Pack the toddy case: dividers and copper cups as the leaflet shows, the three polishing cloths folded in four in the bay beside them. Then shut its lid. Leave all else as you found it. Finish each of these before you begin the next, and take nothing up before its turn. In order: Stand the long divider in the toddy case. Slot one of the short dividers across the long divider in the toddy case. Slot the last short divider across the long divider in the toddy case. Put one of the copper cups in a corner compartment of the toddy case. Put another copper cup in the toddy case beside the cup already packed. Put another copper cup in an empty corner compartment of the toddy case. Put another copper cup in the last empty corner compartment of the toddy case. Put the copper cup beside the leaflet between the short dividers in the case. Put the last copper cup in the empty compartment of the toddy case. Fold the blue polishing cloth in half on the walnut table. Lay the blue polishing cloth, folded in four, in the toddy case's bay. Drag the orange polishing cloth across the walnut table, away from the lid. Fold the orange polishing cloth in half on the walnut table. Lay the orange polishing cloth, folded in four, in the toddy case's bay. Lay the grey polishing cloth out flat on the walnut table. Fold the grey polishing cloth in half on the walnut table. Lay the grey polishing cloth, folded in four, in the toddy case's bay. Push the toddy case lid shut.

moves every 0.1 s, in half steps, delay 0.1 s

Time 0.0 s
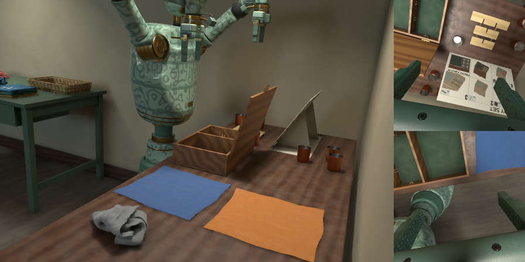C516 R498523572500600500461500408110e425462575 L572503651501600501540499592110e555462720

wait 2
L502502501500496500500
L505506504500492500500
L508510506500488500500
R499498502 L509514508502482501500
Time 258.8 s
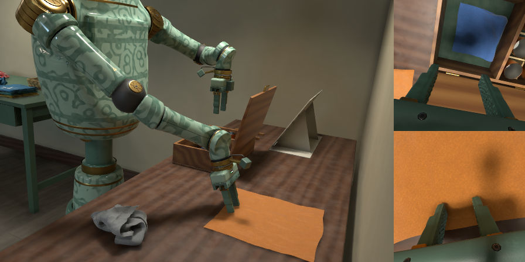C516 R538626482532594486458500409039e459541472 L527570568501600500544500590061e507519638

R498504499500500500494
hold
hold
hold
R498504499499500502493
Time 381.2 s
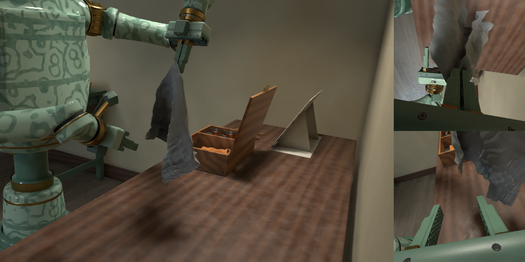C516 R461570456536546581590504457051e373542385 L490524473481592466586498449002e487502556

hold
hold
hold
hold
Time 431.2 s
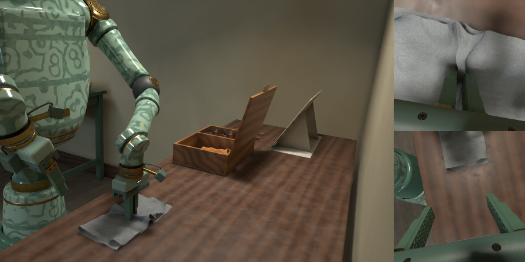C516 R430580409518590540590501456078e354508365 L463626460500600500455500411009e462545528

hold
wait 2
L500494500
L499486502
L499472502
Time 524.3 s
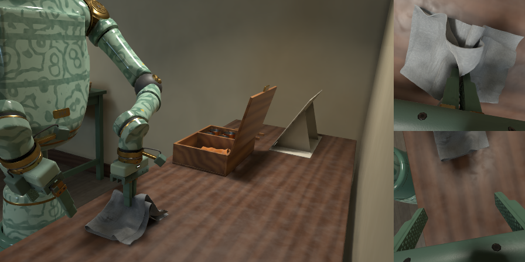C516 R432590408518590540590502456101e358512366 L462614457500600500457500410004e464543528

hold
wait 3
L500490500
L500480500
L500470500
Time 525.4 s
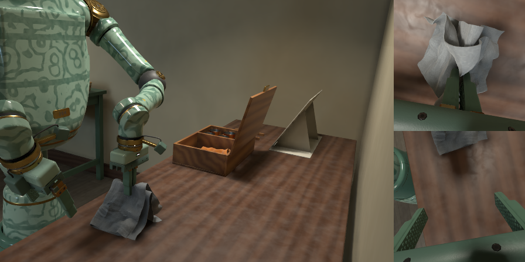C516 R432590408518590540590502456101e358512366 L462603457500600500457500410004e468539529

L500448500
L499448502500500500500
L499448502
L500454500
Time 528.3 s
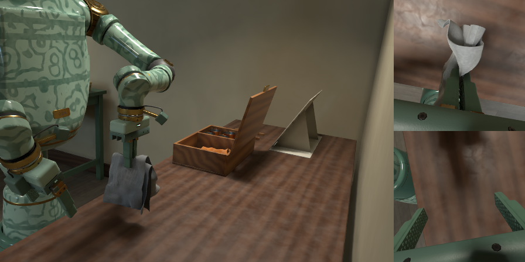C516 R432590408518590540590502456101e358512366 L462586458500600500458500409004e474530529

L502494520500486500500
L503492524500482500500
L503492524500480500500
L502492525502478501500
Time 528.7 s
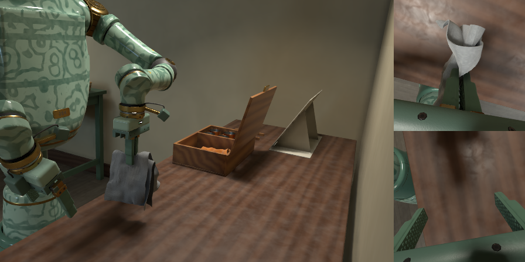C516 R432590408518590540590502456101e358512366 L463585462500600499469499405004e476529534

L502492525502478501500
L504492527500478500500
L502492525500478500500
L502492525500478500500
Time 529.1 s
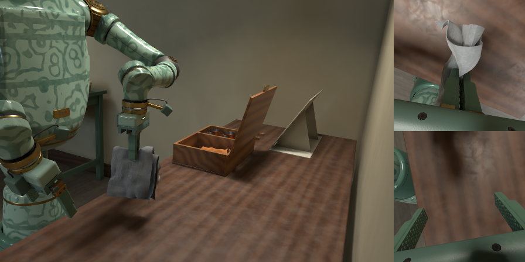C516 R432590408518590540590502456101e358512366 L463583467500600499484499401004e478528539

L503492524502480501500
L505492525502480501500
L502492525500478500500
L504492527500478500500
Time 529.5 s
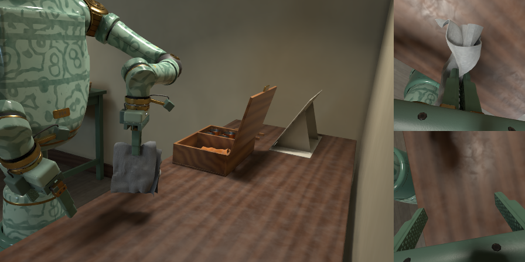C516 R432591408518590540590502456101e358512366 L464582472500600500499500400004e479526544

L504492527500478500500
L503492524500478500500
L503492524500478500500e502498523
L503492524502478501500
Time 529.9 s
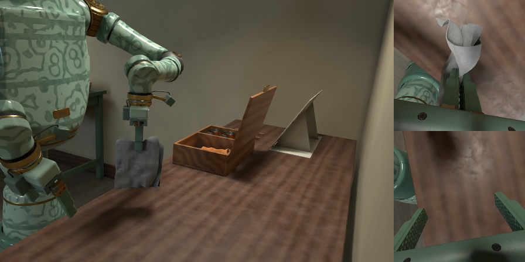C516 R432590408518590540590502456101e358512366 L465580477500600499515499401004e480525549

L504492527502478501500
L502492525500480500500
L502492525500480500500
L502492525500478500500
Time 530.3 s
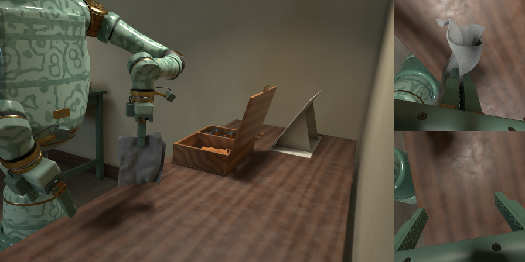C516 R432590408518590540590502456101e358512366 L466579482500600499529499404004e481523554

L504492527502478501500
L504492527502478501500
L503492524500478500500
L503492524500478500500
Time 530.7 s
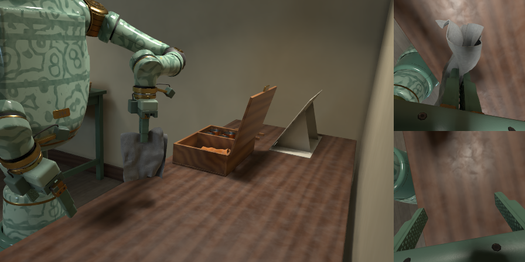C516 R432590408518590540590502456101e358512366 L467577487500600500544500410004e481521559

L502492525500478500500
L502492525500478500500
L502492525500478500500
L505492525502478501500
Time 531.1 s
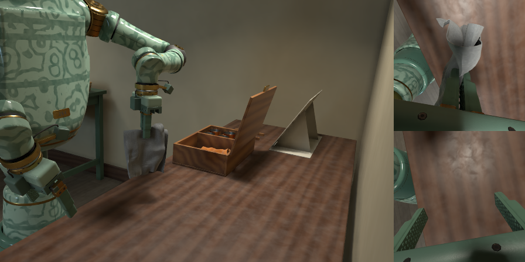C516 R432590408518590540590502456101e358512366 L467576492500600499556499417004e481520563

L505492525502480501500
L502492525500480500500
L502492525500478500500
L502492525500478500500
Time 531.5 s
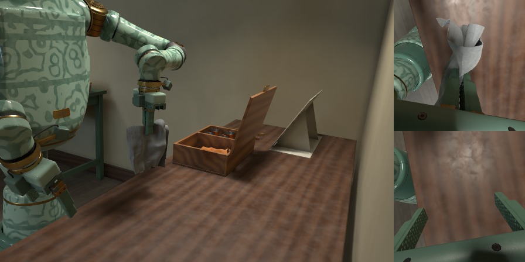C516 R432590408518590540590502456101e358512366 L468574498500600499569500428004e481517570

L502492525500478500500
L505492525500478500500
L505492525502478501500
L502492525502478501500
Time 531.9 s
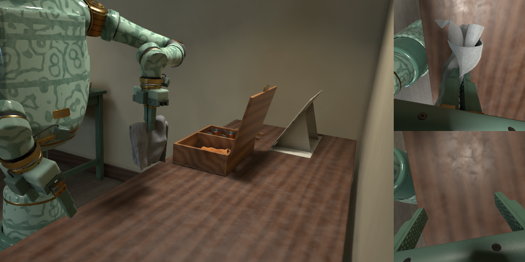C516 R432590408518590540590502456101e358512366 L469572503500600499580500440004e480514575

L502492525500480500500
L502492523500482500500
L503494518500484500500
L502496513500488500500
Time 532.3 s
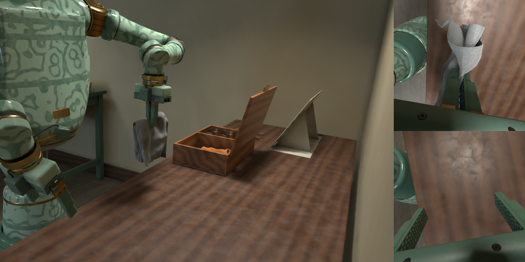C516 R432590408518590540590502456101e358512366 L470571508500600500587500451004e479512580

L501496508500492500500
hold
hold
L499500502
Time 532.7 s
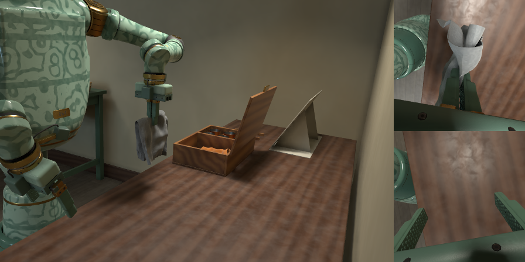C516 R432590408518590540590502456101e358512366 L470570509500600500590500456004e478512581

hold
hold
hold
B500501500
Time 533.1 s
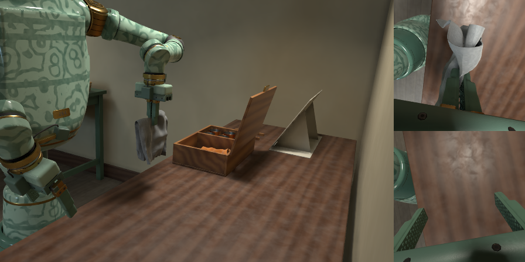C516 R432590408518590540590502456101e358512366 L470570509500600500590500456004e478512581

B499504500
L500500500500498500500 B497510500
B494516500
B492522500
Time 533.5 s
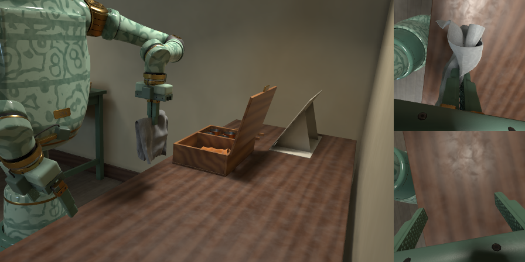C516 R433591410518590540590502456101e359512370 L470570511500600500590500456004e479512585

B491528500
B490533500
B488537500
B487541501
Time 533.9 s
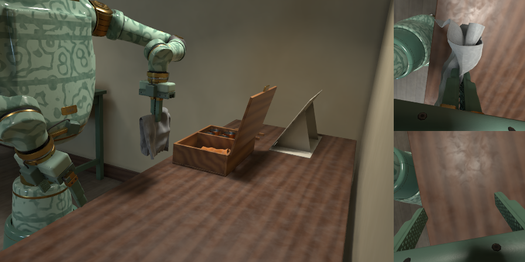C516 R434591423518590540590502456101e361512383 L472571524500600500590500456004e481512599

B486544501
B485547500
B484549500
B484550500
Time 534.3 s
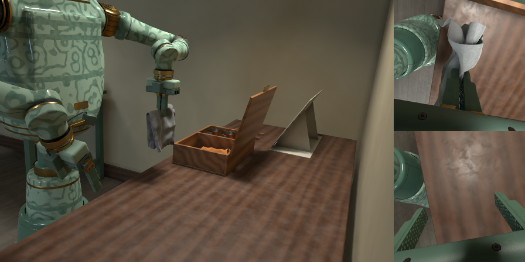C516 R437591442517590540590502456101e364512403 L475571544500600500590500456004e484512619

B484550500
B484550500
B484549501
B484547501
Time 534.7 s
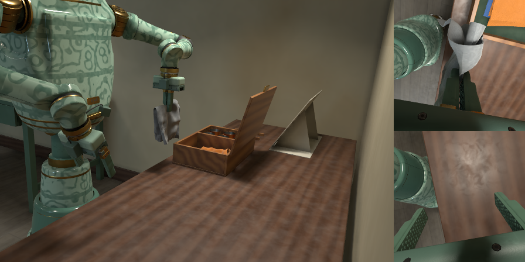C516 R441590464517590540590502456101e367512425 L478571566500600500590500456004e487512640

B485545500
B487541500
B488537500
B489532500
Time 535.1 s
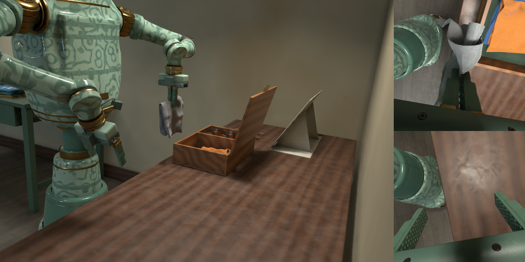C516 R443590483517590540590502456101e370512443 L481571585500600499590500456004e489512659

B491528500
B493522501
B495517500
B497510500
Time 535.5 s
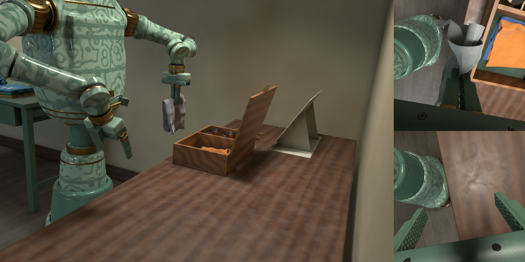C516 R445590495517590540590502456101e372512453 L483571596500600499590500457004e491512669

hold
hold
hold
hold
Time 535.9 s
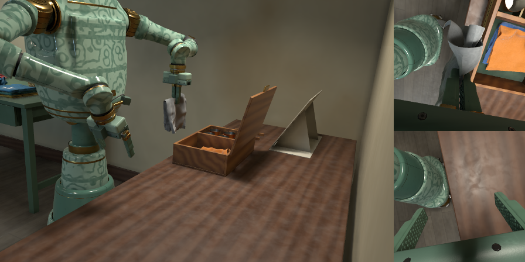C516 R445591496517590540590502456101e372512454 L483570598500600500590500456004e491512670

hold
hold
hold
hold
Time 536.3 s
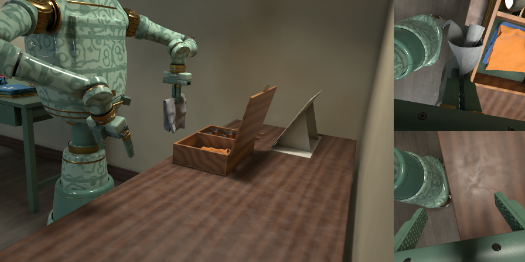C516 R446590496517590540590502456101e372512454 L483571598500600500590500456004e491512670

hold
hold
L500506500
L500514500
L500524500
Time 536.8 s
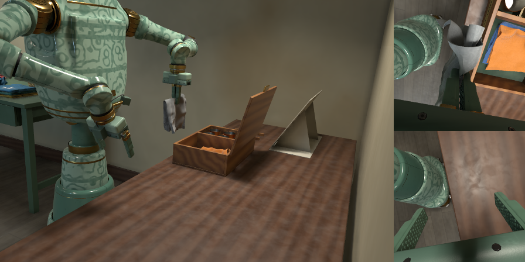C516 R445590496517590540590502456101e372512454 L483571598500600500590500457004e491513670

L502530501
L500536503
L503540503
L504542501
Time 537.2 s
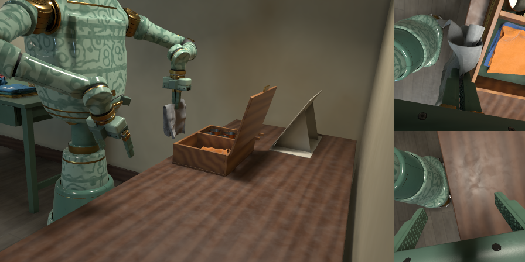C516 R445590496517590540590502456101e372512454 L483578598500600500590500456004e489516670

L506540500
L510536495
L515536495
L521534491
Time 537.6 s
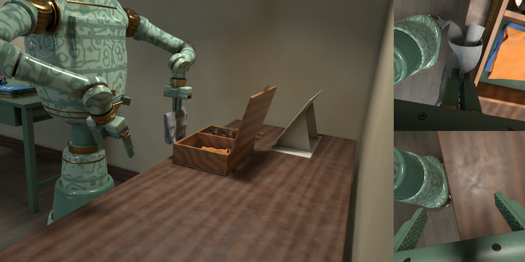C516 R445590496517590540590502456101e372512454 L485587597500600500590500456004e488520669

L525532489
L527526486
L527524486
L530522486
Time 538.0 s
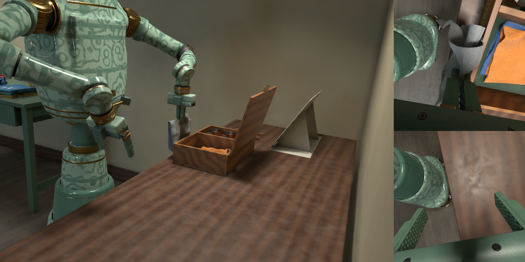C516 R445590496517590540590502456101e372512454 L490593595499600500590500456004e488523665

L531522485
L534520484
L533520483
L534520484
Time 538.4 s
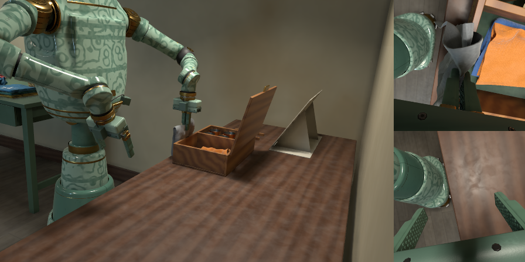C516 R445590496517590540590502456101e372512454 L497598592499600500590501456004e489526661

L531520485
L531520485
L531520485
L534520484
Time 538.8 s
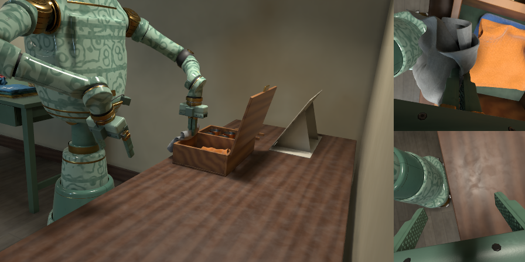C516 R445590496517590540590502456101e372512454 L503603588499600500590501456004e489528656

L534522484
L531522485
L531520485
L534518484
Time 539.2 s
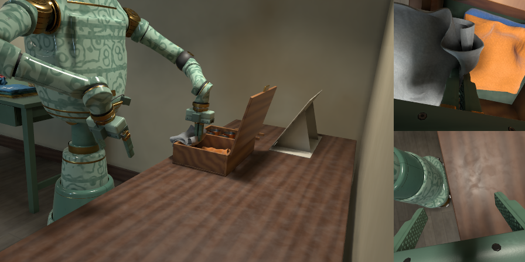C516 R445590496517590540590502456101e372512454 L510607585499600500590501456004e489530650

L536516483
L536514483
L536510483
L536508483
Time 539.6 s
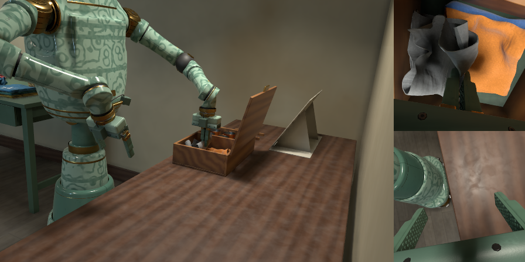C516 R446590496517590540590502456101e372512454 L517611581499600500590501456004e489531642

L536508483
L537508484
L537508484
L534508484
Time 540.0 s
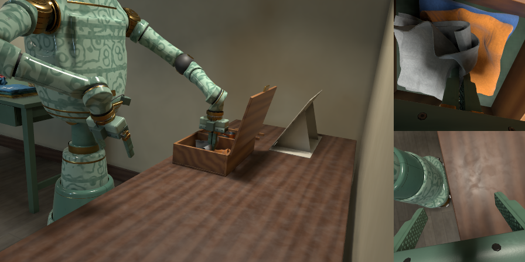C516 R445590496517590540590502456101e372512454 L525613578499600500590501456004e489532634

L527506486
L519504490500500497500
L512502495
hold
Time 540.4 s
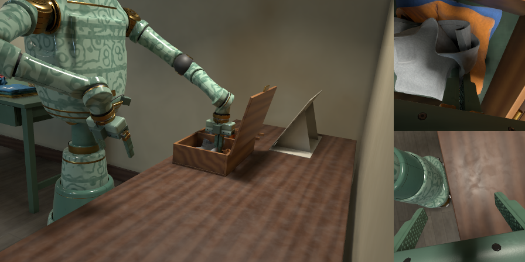C516 R445590496517590540590502456101e372512454 L530614575500600500590500456004e489532627

L503500500
L500500500
hold
hold
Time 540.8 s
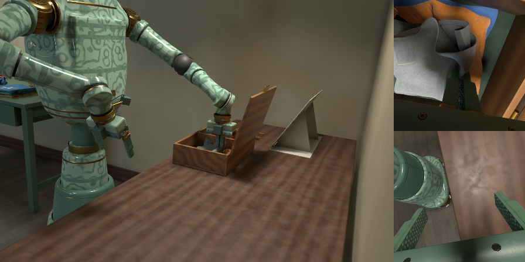C516 R445590496517590540590502456101e372512454 L531614575500600500590500456004e488531627

L499498502500500500527
hold
L500500500
hold
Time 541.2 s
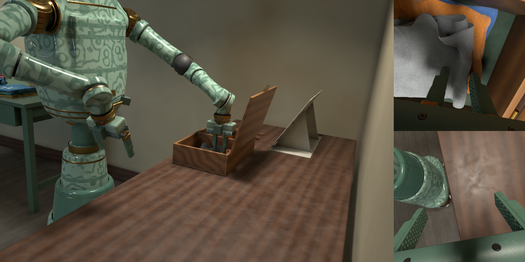C516 R445590496517590540590502456101e372512454 L531614575500600500590500456031e489531627

hold
hold
hold
L500496500498500499500
L500492500497500495500
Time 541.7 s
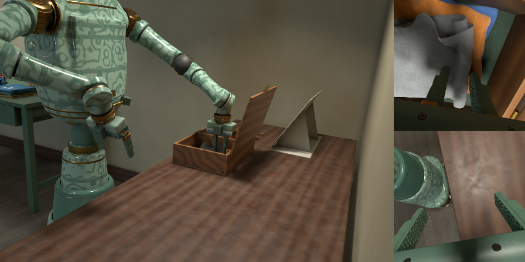C516 R445590496517590540590502456101e372512454 L531614575500600500590500456031e489531627

L503486500496500492500
L506484500495500490500
L511484496493500486500
L516488493493498486500
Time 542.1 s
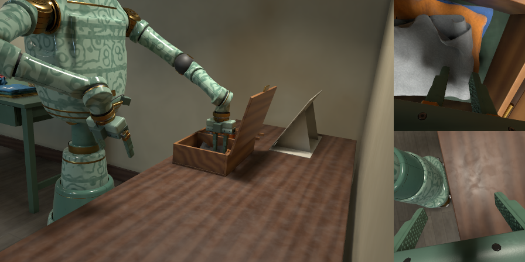C516 R445590496517590540590502456101e372512454 L532612575506600497590493456031e489531632

L521490491493500486500
L523490488493500486500
L519486490493500486500
L514478493495500490500
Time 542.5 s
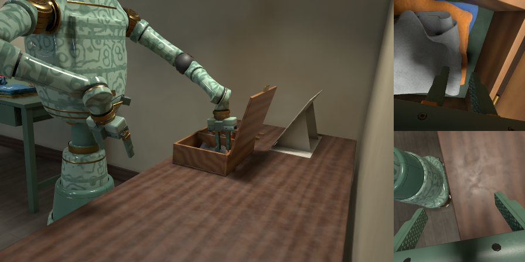C516 R445590496517590540590502456101e372512454 L536610572516598492589482457031e490531634

L508466496497500495500
L503458500
L497456503500500500500
L496456507502500501506
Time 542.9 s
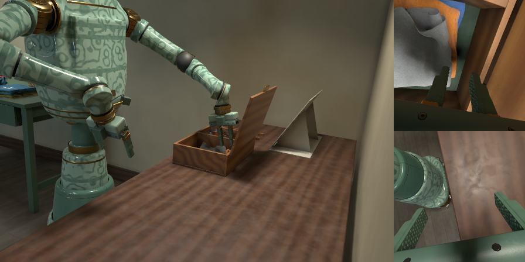C516 R445590496517590540590502456101e372512454 L538603572520598490588478458031e491528638

L493460515502500504500
L489464522502500507506
L486464525504500508500
L486462525505500507505
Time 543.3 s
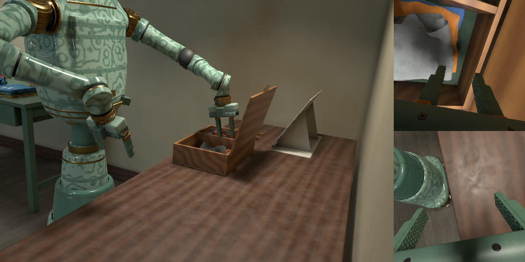C516 R445590496517590540590502456101e372512454 L536595575517598491588481457041e493524643

L486464525505500507500
L485466524504500508504
L485464527504500508500
L485464527504500508505
